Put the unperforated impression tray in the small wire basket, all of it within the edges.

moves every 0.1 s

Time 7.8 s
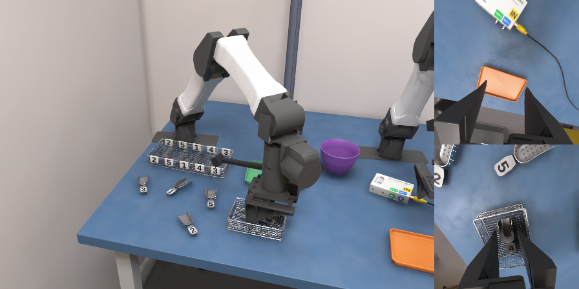C531 R517645413500600499527501596039 L609623403500600502599500486075

R501495500
R501484499
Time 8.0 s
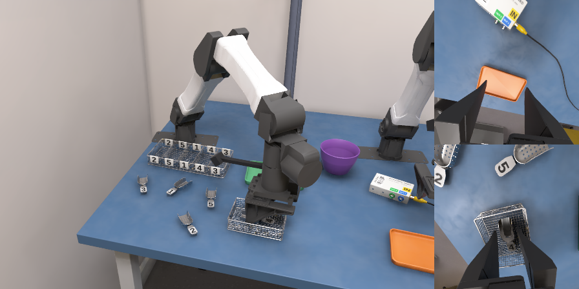C531 R517643413500600500527500596039 L609623403500600502599500486075

R501472500500500499500
R500463502500500499536
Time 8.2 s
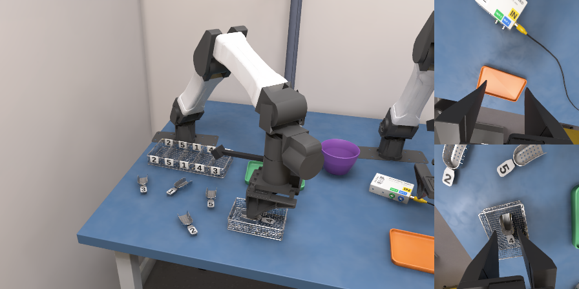C531 R518638413500600500526500596039 L609623403500600502599500486075

R497457507
R495455511
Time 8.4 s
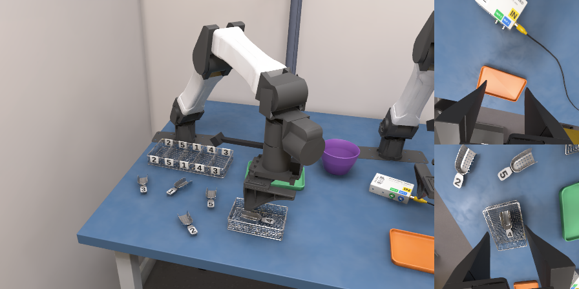C531 R517632414500600500527500596070 L609623403500600502599500486075

R494460514
R495470512
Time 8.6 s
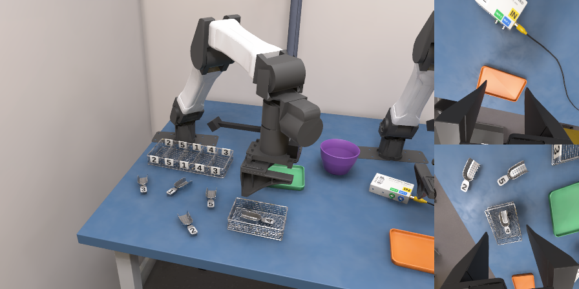C531 R516624417500600500527500596075 L609623403500600502599500486075

R498483508
hold
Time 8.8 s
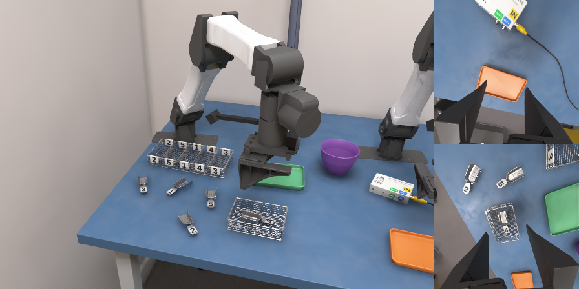C531 R515621418500600500527500596075 L609623403500600502599500486075

hold
hold
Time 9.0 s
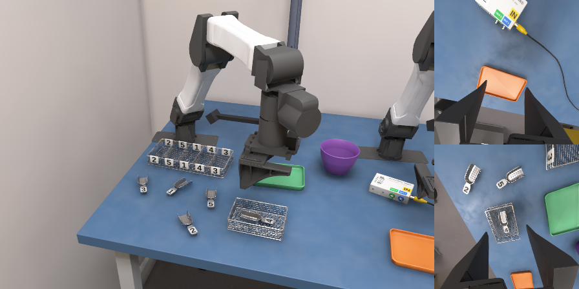C531 R515621418500600500527500596075 L609623403500600502599500486075

hold
hold
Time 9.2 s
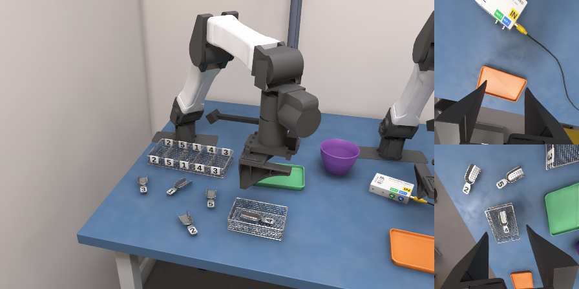C531 R515621418500600500527500596075 L609623403500600502599500486075

hold
hold
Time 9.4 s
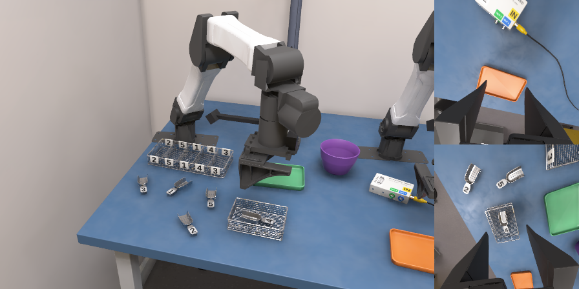C531 R515621418500600500527500596075 L609623403500600502599500486075

hold
hold
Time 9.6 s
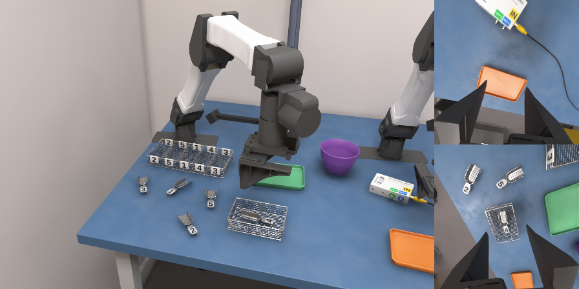C531 R515621418500600500527500596075 L609623403500600502599500486075

done
